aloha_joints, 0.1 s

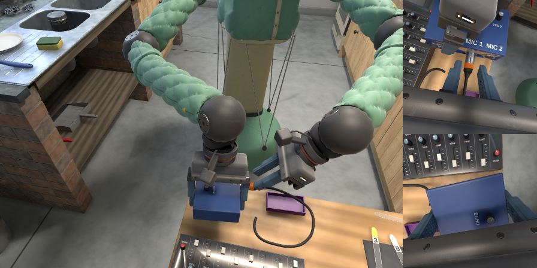R joints 76 28 -64 66 61 -90 36, 1052 -242 121, 26 -2 -97, -8 -100 0, 100. L joints 86 9 -82 50 114 -71 121, 1013 -145 155, -6 -63 -78, -100 9 0, 29. Torso joints 612. Camera 1385 -271 665, -71 -1 -70, -1 100 -1
[1.499, 0.149, -1.428, 0.874, 1.996, -1.234, 2.107, 0.26, 1.334, 0.496, -1.118, 1.151, 1.067, -1.566, 0.637, 0.91, 0.612]

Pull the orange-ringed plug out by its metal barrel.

[1.481, 0.134, -1.426, 0.864, 1.987, -1.214, 2.110, 0.26, 1.335, 0.495, -1.117, 1.149, 1.071, -1.570, 0.635, 0.82, 0.612]
